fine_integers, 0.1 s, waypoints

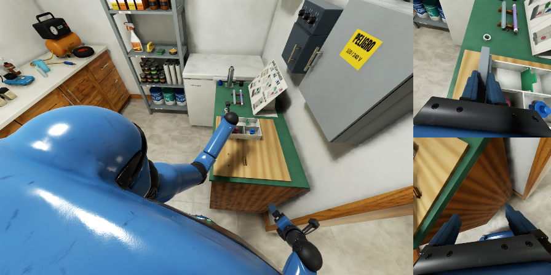R 375 -181 35, 58 21 -79, -12 -93 -34, 94. L 712 304 118, 62 35 -70, 49 -87 0, 21. Base. Camera 92 43 771, 50 35 -79, 57 -82 0
37492,-18111,3535,-27009,3212,-8390,9400,71152,30355,11761,-26380,-6962,-11002,2116,0,0,0

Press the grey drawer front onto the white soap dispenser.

37482,-18120,3537,-27006,3037,-8369,9400,71449,30430,11424,-26451,-6985,-10916,0,-23,-13,-2
